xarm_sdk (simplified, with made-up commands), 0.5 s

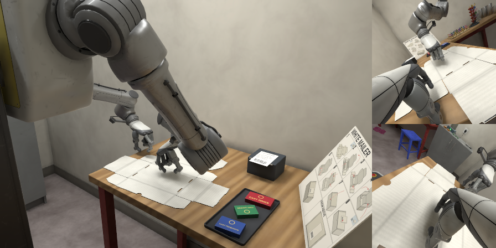R 526 -21 26, 0 -21 -98, -2 98 -21, 24, tips 15 23 122, 17 79 124, 6 47 80, -11 43 71. L 608 193 25, -12 -24 -96, -2 97 -24, 24, tips 15 -23 122, 17 -78 123, 7 -47 80, -11 -44 71. Base. Camera -317 -679 618, 77 53 -34, 57 -82 1
right.set_servo_cartesian([525.8, -21.4, 26.0, -167.8, -0.1, -179.1])
right.set_gripper_position(199)
right.move_thumb(15.1, 22.6, 121.8)
right.move_index(16.7, 79.0, 123.7)
right.move_middle(6.4, 47.2, 79.9)
right.move_ring(-10.8, 43.4, 71.1)
left.set_servo_cartesian([608.0, 193.4, 25.5, -166.1, -7.0, 179.5])
left.set_gripper_position(195)
left.move_thumb(15.1, -22.6, 122.1)
left.move_index(16.8, -78.4, 123.3)
left.move_middle(6.5, -46.8, 79.9)
left.move_ring(-10.6, -43.5, 71.3)
base.move(0.0, 0.0, 0.0)

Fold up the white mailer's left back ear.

right.set_servo_cartesian([526.2, -23.6, 25.6, -167.9, -0.1, -179.1])
right.set_gripper_position(200)
right.move_thumb(15.6, 22.6, 121.8)
right.move_index(16.6, 78.9, 123.7)
right.move_middle(6.4, 47.3, 79.9)
right.move_ring(-10.8, 43.4, 71.2)
left.set_servo_cartesian([608.6, 191.3, 25.6, -166.4, -6.9, 179.0])
left.set_gripper_position(196)
left.move_thumb(15.5, -22.4, 122.1)
left.move_index(16.2, -78.2, 123.8)
left.move_middle(6.5, -47.2, 79.8)
left.move_ring(-10.6, -43.6, 71.3)
base.move(10.1, -25.8, 3.2)
